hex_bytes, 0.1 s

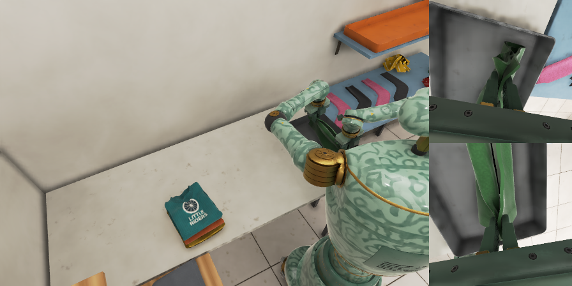R 541 1013 817, 15 99 6, 89 -16 43, 8. L 453 1009 1016, 16 98 8, 89 -18 42, 10. Base. Camera 1914, -5 75 66, 100 6 0

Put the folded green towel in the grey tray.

7FE7A68537D68077FEF3B8027A98547E1801809F39800800800
